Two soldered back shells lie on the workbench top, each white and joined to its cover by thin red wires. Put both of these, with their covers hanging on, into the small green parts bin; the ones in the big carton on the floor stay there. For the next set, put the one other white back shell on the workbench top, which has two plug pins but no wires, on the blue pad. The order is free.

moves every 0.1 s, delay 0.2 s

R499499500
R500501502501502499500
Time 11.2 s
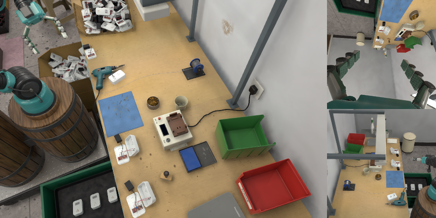C557 R389649423548564440587476544116

R502505504502505498500
R505510507504508496500
R507514510506512494500
R507517513507514493500
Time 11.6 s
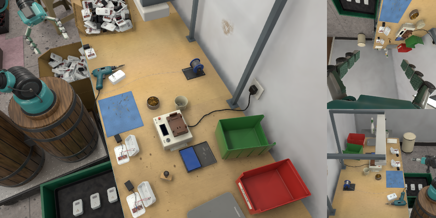C557 R390652424546564438589472537116

R508518515507515493500
R508519514508515493500
R509519514508515493500
R509519514508515493500
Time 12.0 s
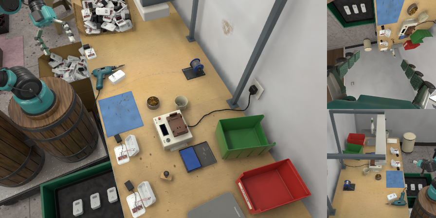C557 R393659429540566436591461517116

R509518514508516493500
R508518513508516492500
R508519514508515492500
R508519514508515493500
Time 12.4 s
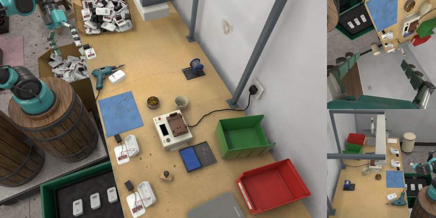C557 R397667435532569435587451491116

R509519514508515493500
R509519514508515493500
R508519514508515493500
R508518514508516492500
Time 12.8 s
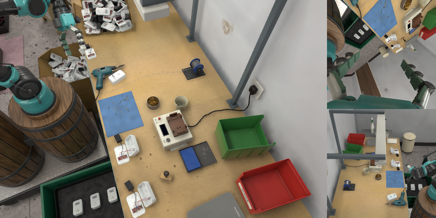C557 R402677441525573437574443463116

R509518514508516492500
R509519514508515493500
R509519513508515493500
R508519514508515493500
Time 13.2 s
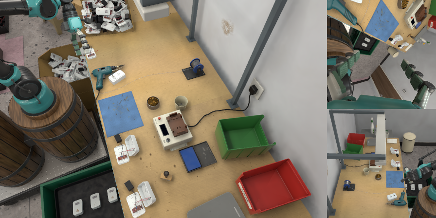C557 R405684447520577440558441444116

R509518514508515492500
R509518514509515492500
R509519514509515493500
R509519514508515493500
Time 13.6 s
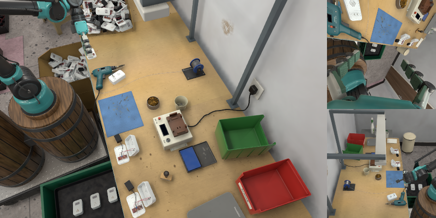C557 R410694453515583446534444424116

R508519514508516492500
R508518514508516492500
R509518514508515493500
R509519513508515493500
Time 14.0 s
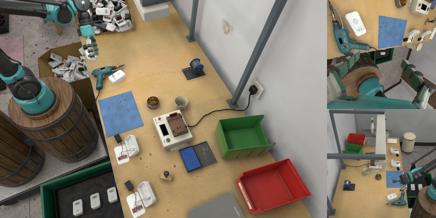C557 R413702459513586451511450414116

R509519513508515492500
R509518514508515492500
R509518513508515493500
R509518512508515493500
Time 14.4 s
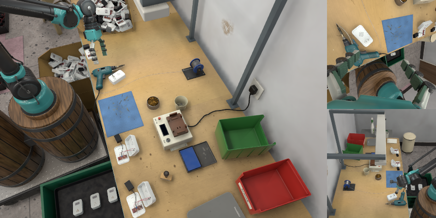C557 R417710464512590458486460409116

R508518511508515493500
R508518511508515492500
R507518509508515492500
R507518507508515493500
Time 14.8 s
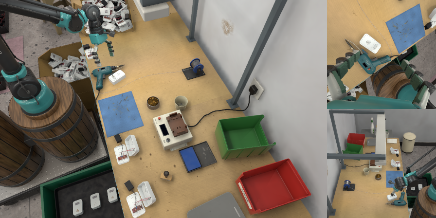C557 R422720470514593467459475413116

R506517506508515493500
R506517504507514493500
R505516502507513493500
R504513501506512494500
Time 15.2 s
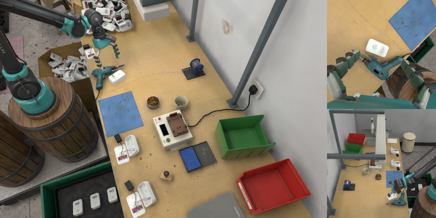C557 R424727473517595473440488421116

R503510500505509496500
R501506499503505497500
hold
hold
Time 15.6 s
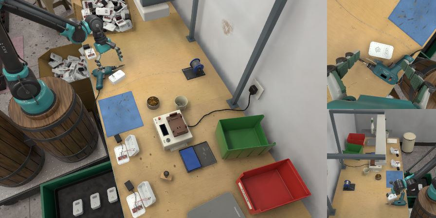C557 R426733473520595477428499431116

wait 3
R499498500
hold
hold
R500500499
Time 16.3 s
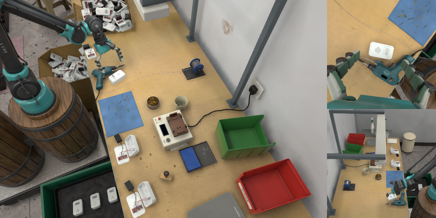C557 R426733473521595478428500431116

R501506497
R503514496
R505521494
R506525493
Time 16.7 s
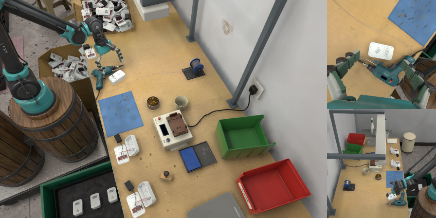C557 R427736472521595478428500431116

R506524493
R505520494
R503516496
R502512497
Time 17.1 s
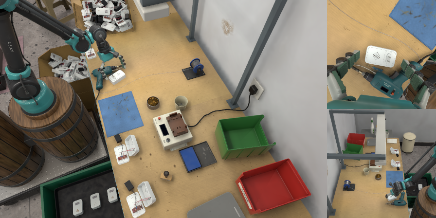C557 R429746469521595478428500431116

R501506498
R500501499
hold
hold
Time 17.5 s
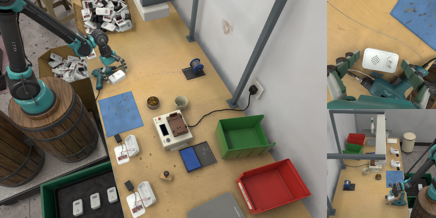C557 R430750468521595478428500431116

R500499500500500500469
hold
hold
hold
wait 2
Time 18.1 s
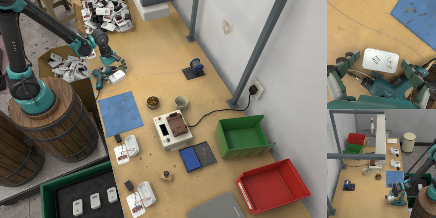C557 R430750468521595478428500431113

hold
hold
R499499500
hold
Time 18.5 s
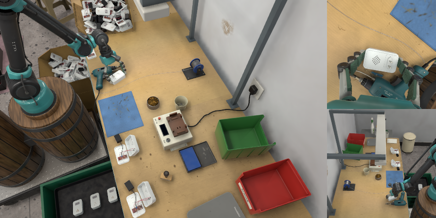C557 R430750468521595478428500431089

R499497500
R499491500
R500483500
R500476499
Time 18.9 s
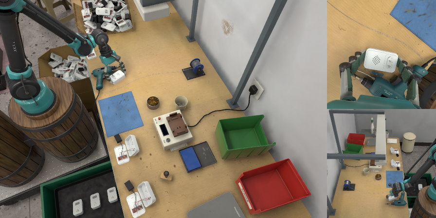C557 R430749468521595478428500431088

R500472497
R500470494500501499500
R501472492
R501478492
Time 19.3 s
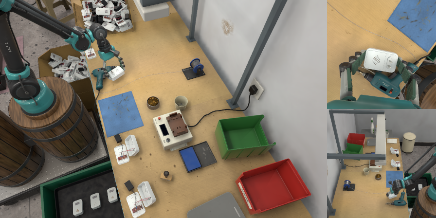C557 R430738467521595478427500431088

R500486494
R500493497
hold
hold
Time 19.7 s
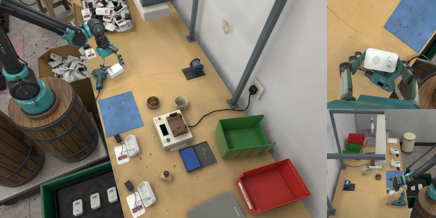C557 R431731465521595478427500432088

hold
R501496492
R502492482
R504490469
R506490459500500500500
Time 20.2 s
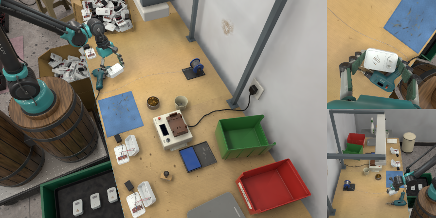C557 R431731464521595477427500432088

R508492453
R508496450
R508500449
R508501449
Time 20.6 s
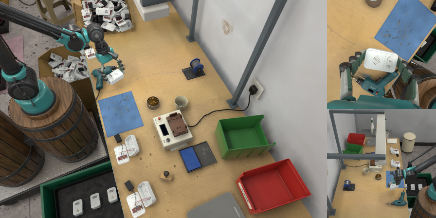C557 R434727448521595479427500432088

R508502449499499500500
R508503449
R508509453
R507516459
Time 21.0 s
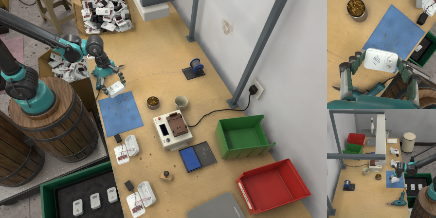C557 R438728426521596479428500431088

R504525471
R502531483
R501532493
R500528499
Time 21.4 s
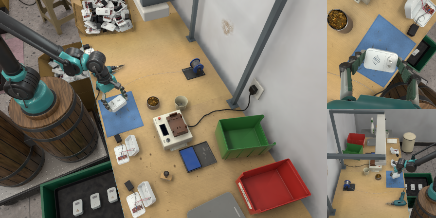C557 R440735409521595479428500431088

R499520501
R499513501
R499506500
hold
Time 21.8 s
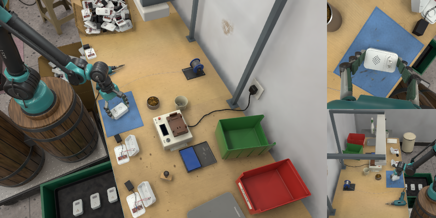C557 R441748407521595478428500431088

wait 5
R499499500500500500527
hold
hold
hold
hold
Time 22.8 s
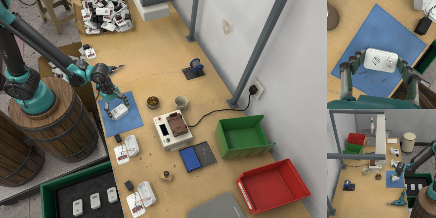C557 R441749407521595478428500431088

hold
hold
hold
R499495502501500499500
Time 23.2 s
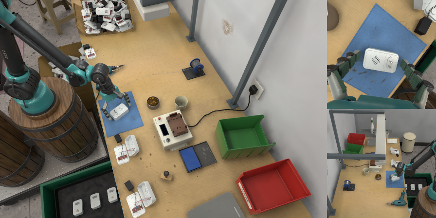C557 R441749407521595478428500431116

R497488503502501498500
R495479505504502496500
R493469507506503495500
R493463502508504493500
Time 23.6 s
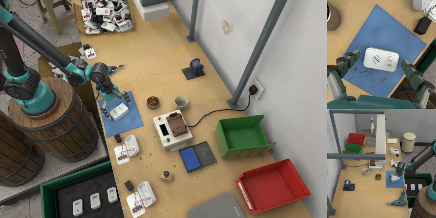C557 R440747407522595479427502431115

R495465489510505491500
R499471475512505490500
R503480462512504491500
R505486453511504491500
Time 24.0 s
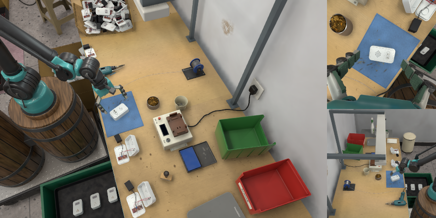C557 R438734407529595489424516437115

R506489450511505491500
R507490450510505491500
R507490451510505492500
R506490451510505492500
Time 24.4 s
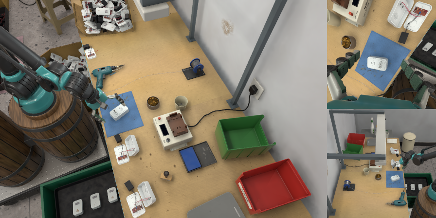C557 R440727389541591504424537446115

R507490451511505491500
R509493453511505491500
R513498459511505491500
R515504469510505492500
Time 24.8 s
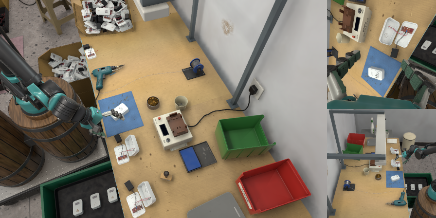C557 R443723365555582516427557461115

R515508484508504494500
R511508495505502497500
R505504500
R501501501
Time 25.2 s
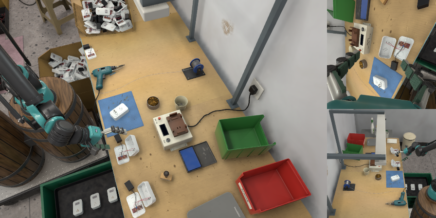C557 R449725354564573523432568473115

hold
hold
R499498500
hold
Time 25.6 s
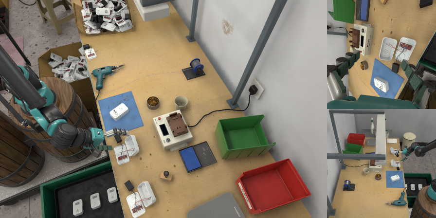C557 R451726354564573524432569475115

R499498501
hold
R499498501
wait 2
R503503502500501499460
R507508504500500499460
R510510505500500500460
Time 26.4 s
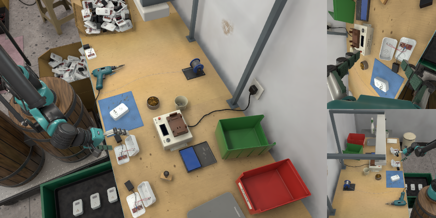C557 R451726354564573524432569475115

R510510505
R510510504500500500460
R510510504500500500460
R511512505500500500460
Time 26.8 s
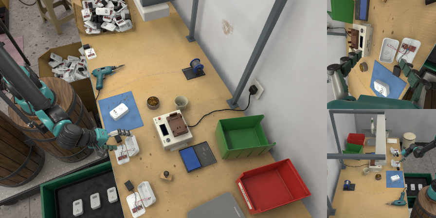C557 R455731355565572524432569475103

R511513506500500500460
R511512505500500500460
R510510505499500500460
R506506503
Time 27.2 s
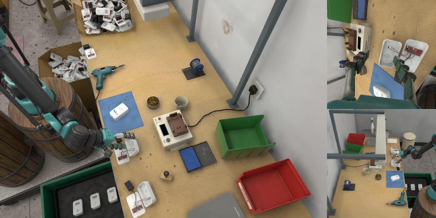C557 R460736357565572524432569475075

hold
R499498500500500500465
hold
hold
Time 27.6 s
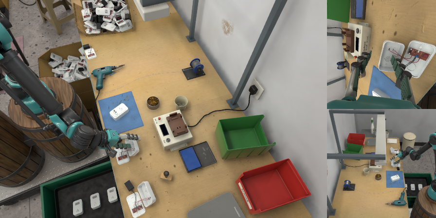C557 R463740358565573523432569475048

R500499501
hold
hold
hold
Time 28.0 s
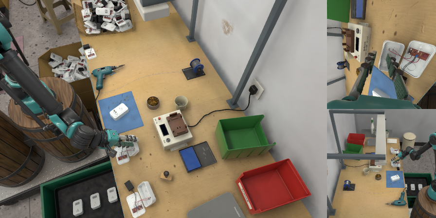C557 R463740358565573523432569475032

R499498500500500500468
hold
hold
hold
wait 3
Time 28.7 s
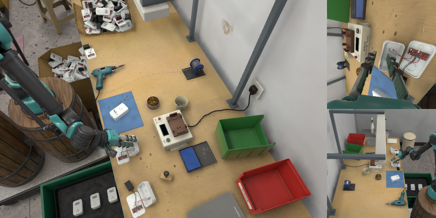C557 R463740358565573523432569475031

hold
hold
hold
R499495501
